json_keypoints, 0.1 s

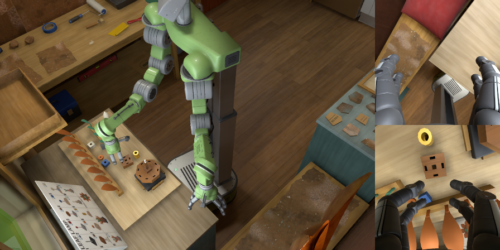R 495 47 125, 1 -4 -100, 11 99 -4, 43, tips 18 -30 147, 18 30 147, -18 30 147, -18 -29 147. L 237 535 189, 9 18 -98, 77 -64 -5, 126, tips 18 74 147, 18 -74 147, -18 -74 147, -18 74 147. Base. Camera 502 1039 1540, -23 -56 -80, -88 46 -6
{"right": {"points": [493.5, 51.8, 245.3, 491.6, 15.3, 126.7, 498.3, 78.0, 124.1], "thumb": [18.3, -29.6, 146.8], "index": [18.4, 29.5, 147.1], "middle": [-18.4, 29.5, 146.7], "ring": [-18.4, -29.4, 146.6]}, "left": {"points": [226.4, 513.2, 306.3, 292.6, 488.6, 184.9, 180.6, 582.1, 192.7], "thumb": [18.4, 74.0, 146.6], "index": [18.4, -74.1, 146.5], "middle": [-18.4, -74.1, 146.5], "ring": [-18.4, 74.1, 146.5]}, "base": [0.0, 0.0, 0.000]}

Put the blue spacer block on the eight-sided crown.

{"right": {"points": [507.4, 36.0, 238.6, 510.4, 0.1, 119.9, 506.1, 63.1, 117.6], "index": [18.4, 29.6, 147.0], "middle": [-18.4, 29.6, 146.6], "ring": [-18.4, -29.5, 146.5]}, "left": {"points": [226.2, 513.3, 306.3, 292.5, 488.6, 184.9, 180.4, 582.0, 192.7]}}
